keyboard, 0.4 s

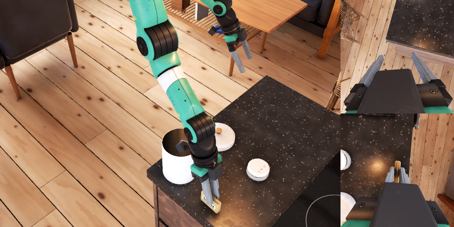R 115 964 602, 19 96 -20, -74 0 -68, 16. L 279 949 1173, 43 88 -20, -42 0 -91, 80. Base. Camera 1013, 0 72 69, 100 0 0

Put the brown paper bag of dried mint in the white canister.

R> r18 k2 l1 x7
